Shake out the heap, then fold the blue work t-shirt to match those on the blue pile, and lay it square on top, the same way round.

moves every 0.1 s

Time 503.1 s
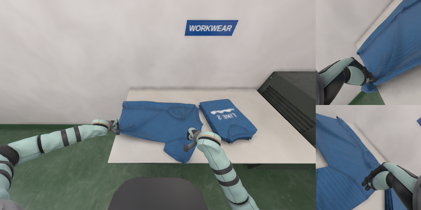C547 R549636317499600503498497600000t511549599i518536602m504534600e584624235 L437654341500600500501500400000t511455602i517466602m503460604e387581270 E500545

R502484524503501500500t500491504i501502500m499507503 L500492510
R503485525t499489505i500504501 L501492511t508468476m502514491
R503487527502500500500i500502500m499506503 L501492513
R503488529503500500500e503494529 L501493513m502514491
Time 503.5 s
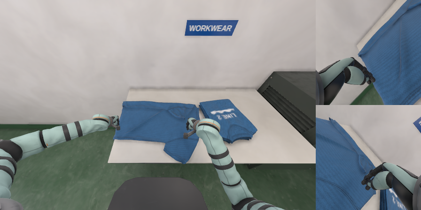C547 R550630329499600506499494600000t512547601i519539603m504536601e582623246 L437651346500600500501500400000t511452601i517466602m503460604e389579273 E500545

R503489529503500500500t498491503 L501494513t503495497i500502499m501503498
R503490529503500500500i501501501 L502494513
R502492529 L501495513t503494497i499504497
R502496528502500500500 L501497511t500510505i500494501m500499501
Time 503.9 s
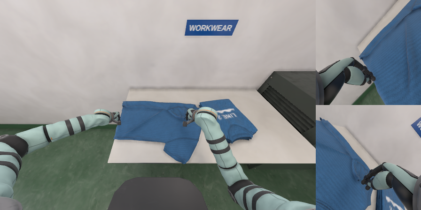C547 R550627342499600508499491600000t512547601i520540604m504536601e582620258 L437649352500600499501499400000t512453601i518464603m503460605e391578277 E500545

R503499528503500500500 L502498510t502492497i498506495m500505497
R503502528503500500500t497491502i501500500 L501500509t501497499i500502498m500503498e507499509
R503506528503500500500 L501501509t500502501i501500500m501502499
R503509527 L502502509t500508503i502496502m501500500
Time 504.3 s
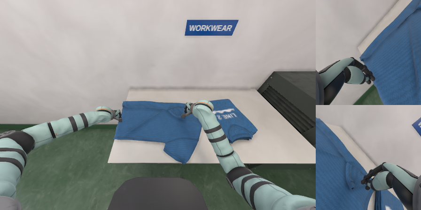C547 R551628354499599511498489599000t512547601i521539604m504536601e583616267 L438650356500600500501500400000t511453601i518464601m502459605e394578280 E500545

R502511526502500500500 L502504508t499507503i502497502
R502512525503500500500 L500504507t498507502
R502513525503500500500i501501501 L501504507t497509503i502496502m500499500
R502515524503500500500 L501504507
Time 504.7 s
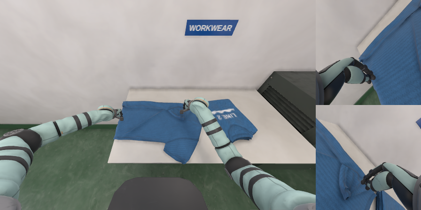C547 R552634368500599514498486599000t513546600i521539604m504536601e583612273 L438653361500600500501500400000t512454602i520461603m503459605e397580282 E500545

R502517522 L501504506
R501516517502500500500t496492503 L501504504t497509502
R501512512 L500503503i501498502
R501506506502500500500
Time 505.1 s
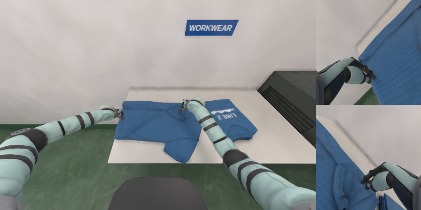C547 R552641376500599516499484599000t513546600i522539604m504536601e581609278 L438655363500600500501500400000t512454602i521460604m503459605e399581283 E500545

Lt497507502i501499501m500501500
Lt496508502i501498500m500499500
Lt496508502
Rm500506503
